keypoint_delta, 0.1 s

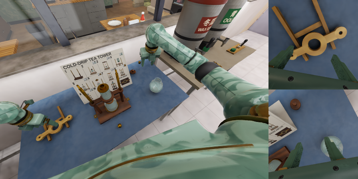R 88 400 483, -3 98 19, 98 -1 20, 55. L -510 544 124, -1 100 0, 100 1 6, 95. Base. Camera 637, 0 83 56, 100 0 0

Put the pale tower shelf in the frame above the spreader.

R500500500 L501505501 B500500500
